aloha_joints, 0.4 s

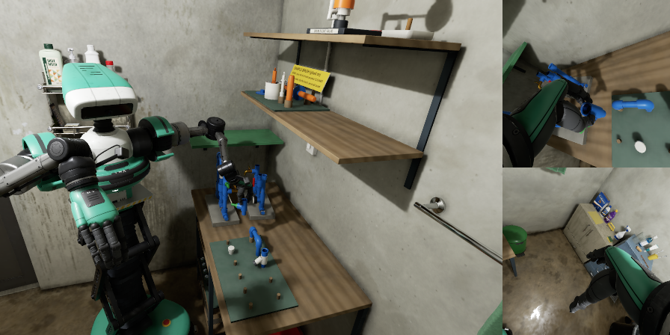R joints 92 48 -61 97 -113 94 -138, 535 -205 501, 0 0 -100, 100 0 0, 96, tips 15 -12 123, 21 106 124, 4 106 125, -13 107 122, -28 104 102. L joints 84 93 -97 128 52 -101 127, 320 454 245, 0 0 -100, 1 -100 0, 21, tips 15 -28 124, 24 -64 126, 6 -64 125, -10 -43 56, -22 -42 51. Torso joints 391. Base. Camera 1086 -368 939, -61 68 -42, 72 69 7
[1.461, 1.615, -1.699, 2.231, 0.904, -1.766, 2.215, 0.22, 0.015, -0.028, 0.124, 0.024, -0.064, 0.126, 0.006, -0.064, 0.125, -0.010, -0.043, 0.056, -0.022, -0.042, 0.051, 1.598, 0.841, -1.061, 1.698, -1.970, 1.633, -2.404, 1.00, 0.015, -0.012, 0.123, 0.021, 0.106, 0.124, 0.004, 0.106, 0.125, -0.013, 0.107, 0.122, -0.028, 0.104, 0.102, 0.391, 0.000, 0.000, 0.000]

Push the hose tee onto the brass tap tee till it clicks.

[1.541, 2.055, -1.683, 2.335, 0.835, -1.520, 1.702, 0.07, 0.018, -0.048, 0.118, 0.022, -0.052, 0.122, 0.006, -0.055, 0.122, -0.011, -0.042, 0.056, -0.021, -0.042, 0.051, 1.596, 0.842, -1.062, 1.699, -1.971, 1.631, -2.403, 1.00, 0.015, -0.012, 0.123, 0.021, 0.106, 0.124, 0.004, 0.106, 0.125, -0.013, 0.107, 0.122, -0.028, 0.104, 0.102, 0.392, 0.000, 0.000, 0.000]
